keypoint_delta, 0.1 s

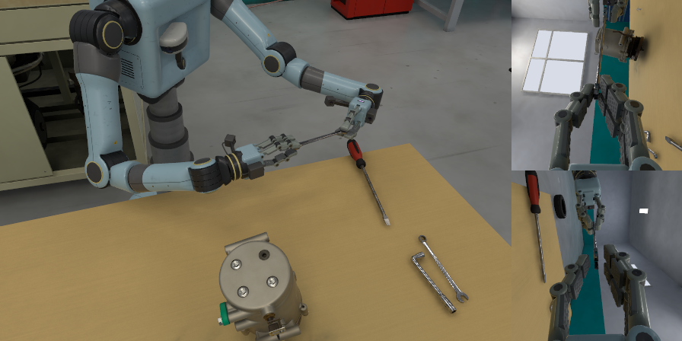R 99 636 825, 90 -5 43, -4 -100 -3, 20. L 238 636 894, -48 -8 -87, -4 100 -7, 5. Camera 824, 1 65 76, 100 -1 0

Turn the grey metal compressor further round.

R508500504501501499501501499 L500500500500494500499505499
